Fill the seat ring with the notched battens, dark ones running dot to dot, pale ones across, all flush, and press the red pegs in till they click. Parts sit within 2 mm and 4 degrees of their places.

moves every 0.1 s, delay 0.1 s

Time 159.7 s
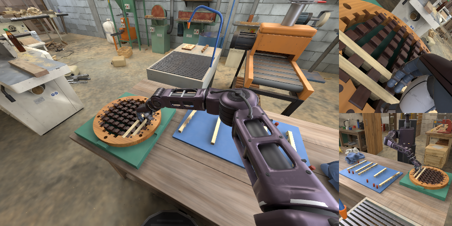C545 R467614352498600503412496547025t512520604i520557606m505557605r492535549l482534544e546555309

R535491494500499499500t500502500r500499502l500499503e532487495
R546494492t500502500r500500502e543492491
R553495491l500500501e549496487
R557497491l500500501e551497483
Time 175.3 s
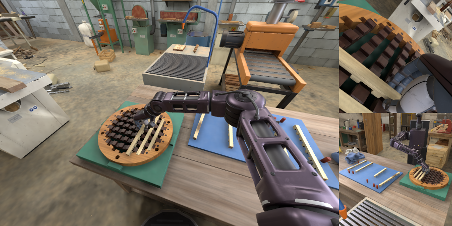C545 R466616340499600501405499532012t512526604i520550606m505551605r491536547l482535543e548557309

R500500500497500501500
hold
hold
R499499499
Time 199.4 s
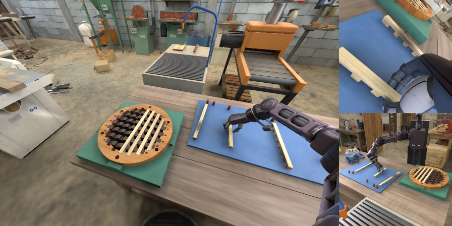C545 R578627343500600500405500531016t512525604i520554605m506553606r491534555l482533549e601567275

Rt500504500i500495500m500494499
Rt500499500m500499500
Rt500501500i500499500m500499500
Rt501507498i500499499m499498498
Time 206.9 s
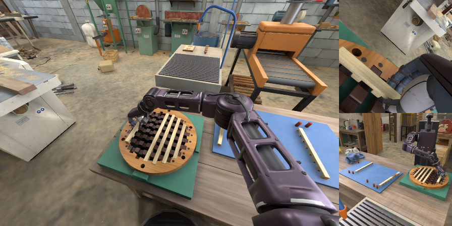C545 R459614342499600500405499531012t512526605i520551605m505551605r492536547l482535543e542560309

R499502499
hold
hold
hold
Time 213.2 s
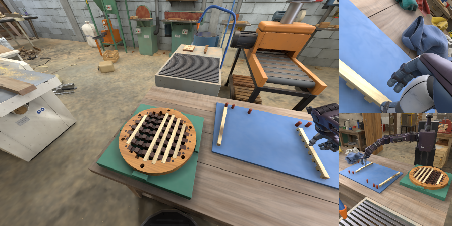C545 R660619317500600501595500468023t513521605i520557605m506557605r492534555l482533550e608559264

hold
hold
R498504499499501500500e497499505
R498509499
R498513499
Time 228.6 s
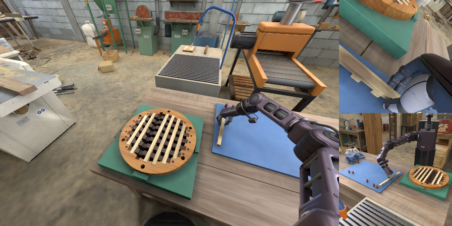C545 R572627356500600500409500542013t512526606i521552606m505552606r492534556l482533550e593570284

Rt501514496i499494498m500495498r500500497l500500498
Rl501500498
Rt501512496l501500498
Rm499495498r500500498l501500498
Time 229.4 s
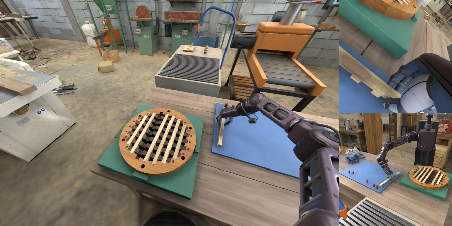C545 R572627356500600500409500542012t512527605i521551606m505552605r492534551l483533545e593570284

R499490500
R499487500i498493498r500500498l500501499
R499483499
R499482499
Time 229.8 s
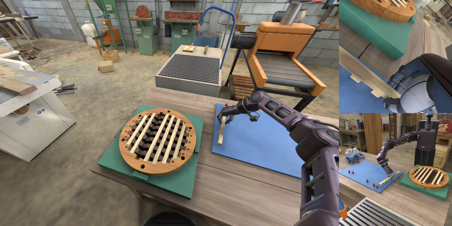C545 R572623356500600500409500542012t512528605i520552606m505552605r492534549l482534544e594568284

R499484499r500501499l500501499
R499488499
R499493499
hold
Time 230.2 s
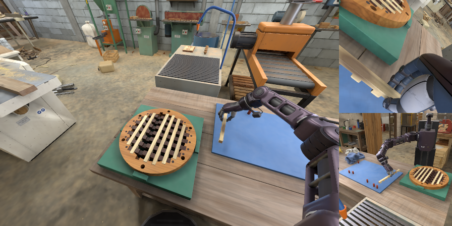C545 R572618356500600500409500542012t512528605i520552606m505552605r492535548l482535543e595566283

Rr499501499l500501500
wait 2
R494494498501499500500
R487489497e503493499
R476485494500499500500e504490497
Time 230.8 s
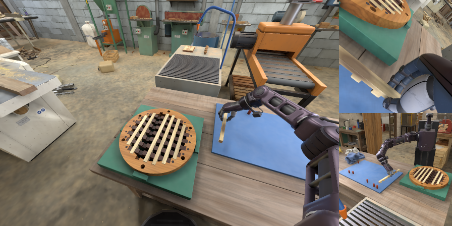C545 R571617356500600500409500541012t512528605i520552606m505552605r491536547l482535543e595565283

R466485492500499500500e503491499
R456485490e502493499
R450486489500498501500e499494502
R446486488e496492506
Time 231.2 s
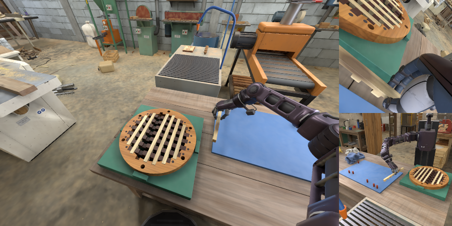C545 R557612353500600500409500540012t512528605i520552606m505552605r491536547l482535543e596561283

R445488488500498501500
R445493488500498501500
R444497487500498501500
R444499487500498501500
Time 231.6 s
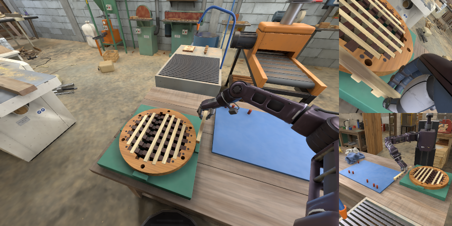C545 R536608349499600500407499538012t512528605i520552606m505552605r491536547l482535543e592559287

R444499488500498501500e481497517
R443499488500498502500e478495519
R444500488500498501500
R444501487500498501500
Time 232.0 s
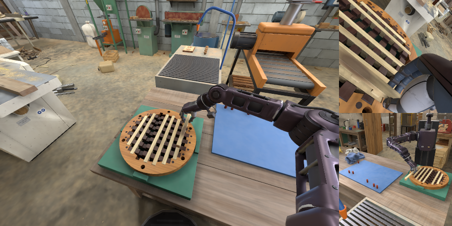C545 R514609344498600500406498535012t512528605i520552606m505552605r491536547l482535543e584559294

R444500487500498501500
R444502487500498501500
R446503488500498501500e464498519
R453504490500498501500e468498515
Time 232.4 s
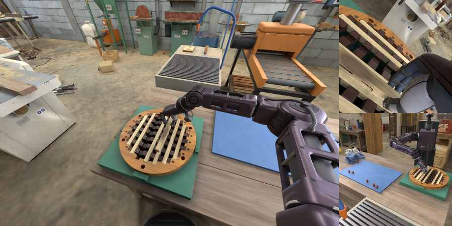C545 R492609340497600499406498533012t512528605i520552606m505552605r491536547l482535543e571558302

R460504491
R470506493500499501500
R479507495
R489505497
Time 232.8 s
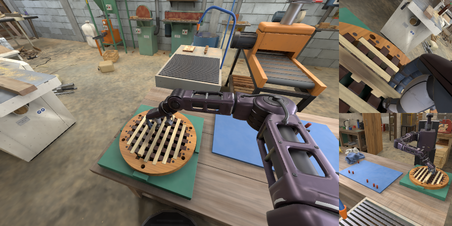C545 R478611337496600499405497531012t512528605i520552606m505552605r491536547l482535543e562558306

R496502498
Rt501511497
hold
hold
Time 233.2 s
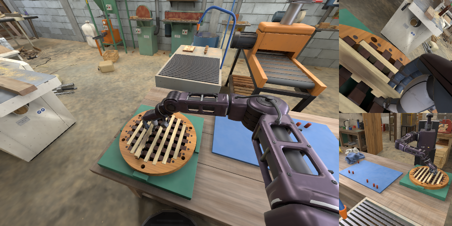C545 R476612336496600499405496531012t512527605i520551606m505552605r491536547l482535543e561559306

R499502499501500500500
R499505499
R500506499
R500504500
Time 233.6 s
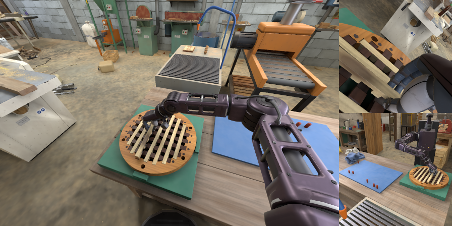C545 R476614336496600500405496531012t512527605i520551606m505552605r491536547l482535543e561560306

R499503499
R499503499
hold
R499502499
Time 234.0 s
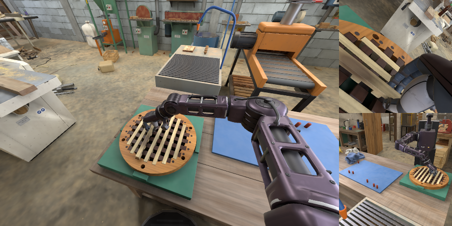C545 R476615336496600500405496531012t512527605i520551606m505552605r491536547l482535543e561560306

hold
hold
R499500499
R499499499
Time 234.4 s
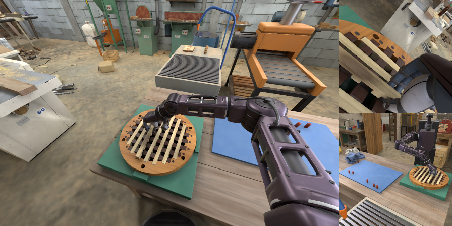C545 R476615337496600500405496531012t512527605i520551606m505552605r491536547l482535543e561560306

R499499499500501499500
R498499498500502499500
hold
R499500499500501500500
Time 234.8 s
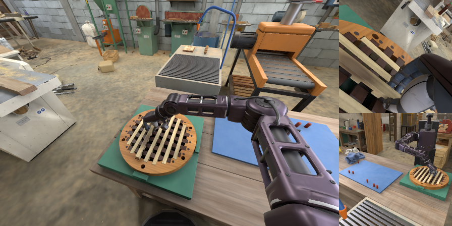C545 R476614336496600500405497533012t512527605i520551606m505552605r491536547l482535543e561560306

R499501499
R499503499
R499504499
R499504499
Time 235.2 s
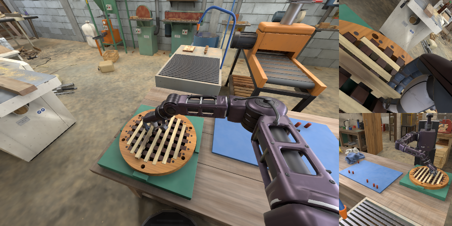C545 R476615336496600500406497533012t512527605i520551606m505552605r491536547l482535543e561561306

hold
hold
R499501500499500500500
R500502500498500501500t502509498i499495499m500497499
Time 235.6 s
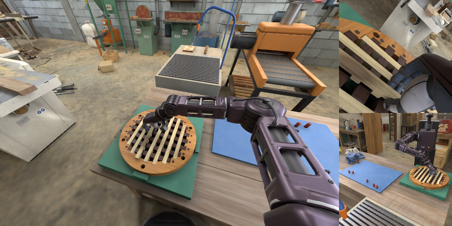C545 R476616336496600500406497533012t512527605i520551606m505552605r491536547l482535543e561561306

R500502500498500501500t500503500i500498500m500499500
Rt500499500i500501500m500501500
R499502499t500496500i500503500m500503500
Rt500494499i500505499m500505499
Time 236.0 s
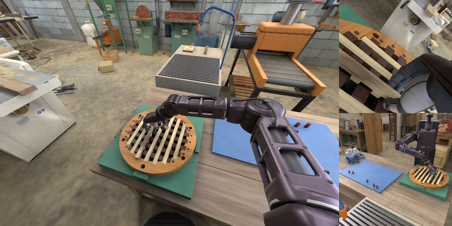C545 R476616336495600498406496533014t512527605i520553606m505553606r491536547l482535543e561561306

Rt500494500
Rm500501500
Rt500494501
Rt500494501
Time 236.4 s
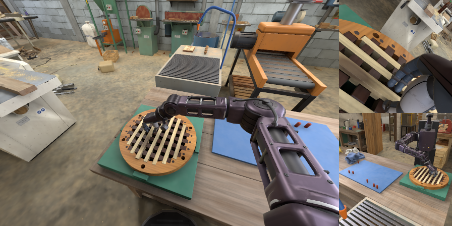C545 R476616336495600498406496533020t512525604i520557605m505557605r491536547l482535543e561562306

Rt500494501m500499500
Rt500494501
Rt500494501
Rt500494501
Rt500494501
R500499499t501492501i500502500m500502500r500500501l500498502
R500494499m500503500r500498505l500499502
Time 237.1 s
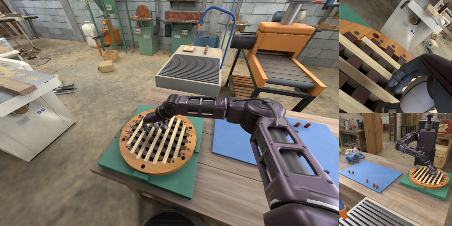C545 R476616336495600498406497533025t512520605i520558605m505556605r491536547l482535543e561561306

R500490499t502494501i500501500r500500504l500499503
R499487500500500500500t501501500m500501500r500499503
R499489499t500504499r500500502l501498503
Rt500505499l501498503
